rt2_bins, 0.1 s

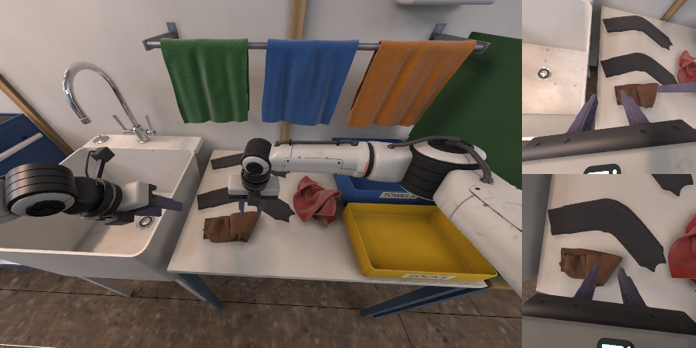R 467 34 871, 13 11 -99, 5 -99 -10, 44. L 428 264 941, 45 -19 -87, 11 -96 26, 54. Base. Head 0 45. Camera 151 0 1359, 71 0 -71, 0 -100 0

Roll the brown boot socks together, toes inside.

0 129 138 124 122 129 130 167 128 128 128 128 128 128 147 128 128 128 128 128
